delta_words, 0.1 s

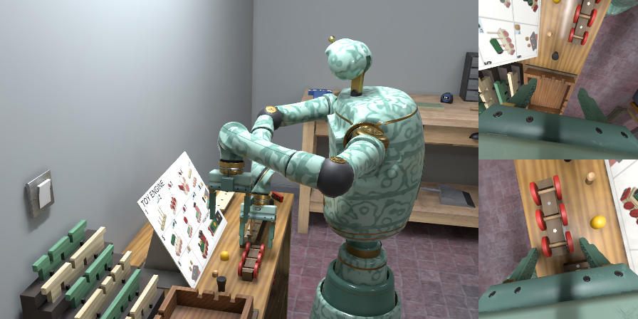R 58 796 1381, -8 91 -40, -98 0 21, 80. L -23 611 1200, -5 98 -20, 98 0 -22, 80. Base. Camera 843, 0 35 94, 100 -1 0

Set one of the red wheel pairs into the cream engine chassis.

R down 2 tipaway 0 L right 0 tipaway 0 B500500500
